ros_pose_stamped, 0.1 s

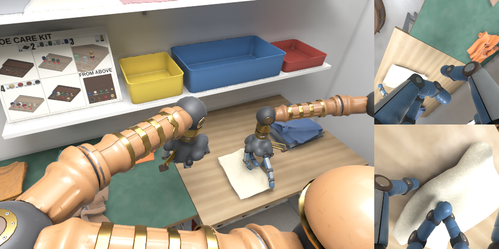R 626 -62 33, -9 7 -99, 0 100 7, 52, tips 0 -60 179, 139 0 161, 0 12 179, 20 0 142. L 548 318 307, 33 -7 -94, 18 98 -1, 40, tips 0 25 179, -21 0 142, 0 -35 179, -140 0 161. Base. Camera 19 506 920, 72 -27 -64, -35 -94 1
right_pose: {position: {x: 0.6262, y: -0.0615, z: 0.0327}, orientation: {x: 0.001, y: -0.998, z: -0.036, w: 0.044}}
right_gripper: {position: 0.0522}
right_thumb: {thumb_x: 0.0000, thumb_y: -0.0596, thumb_z: 0.1788}
right_index: {index_x: 0.1393, index_y: 0.0001, index_z: 0.1611}
right_middle: {middle_x: 0.0005, middle_y: 0.0123, middle_z: 0.1793}
right_ring: {ring_x: 0.0204, ring_y: 0.0002, ring_z: 0.1424}
left_pose: {position: {x: 0.5479, y: 0.3176, z: 0.3073}, orientation: {x: 0.086, y: 0.981, z: -0.019, w: 0.172}}
left_gripper: {position: 0.0398}
left_thumb: {thumb_x: 0.0000, thumb_y: 0.0246, thumb_z: 0.1788}
left_index: {index_x: -0.0208, index_y: 0.0000, index_z: 0.1419}
left_middle: {middle_x: 0.0000, middle_y: -0.0348, middle_z: 0.1787}
left_ring: {ring_x: -0.1397, ring_y: 0.0001, ring_z: 0.1608}
base: {forward: 0.0000, left: 0.0000, turn_left: 0.000}

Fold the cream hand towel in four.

right_pose: {position: {x: 0.6267, y: -0.0620, z: 0.0300}, orientation: {x: 0.001, y: -0.998, z: -0.036, w: 0.044}}
right_gripper: {position: 0.0524}
right_thumb: {thumb_x: 0.0000, thumb_y: -0.0601, thumb_z: 0.1788}
right_index: {index_x: 0.1393, index_y: 0.0001, index_z: 0.1610}
right_middle: {middle_x: 0.0004, middle_y: 0.0123, middle_z: 0.1794}
right_ring: {ring_x: 0.0201, ring_y: 0.0001, ring_z: 0.1427}
left_pose: {position: {x: 0.5478, y: 0.3176, z: 0.3074}, orientation: {x: 0.086, y: 0.981, z: -0.018, w: 0.172}}
left_gripper: {position: 0.0400}
left_thumb: {thumb_x: 0.0000, thumb_y: 0.0247, thumb_z: 0.1784}
left_index: {index_x: -0.0203, index_y: 0.0000, index_z: 0.1426}
left_middle: {middle_x: 0.0000, middle_y: -0.0349, middle_z: 0.1786}
left_ring: {ring_x: -0.1394, ring_y: 0.0001, ring_z: 0.1607}
base: {forward: -0.0001, left: 0.0000, turn_left: 0.000}
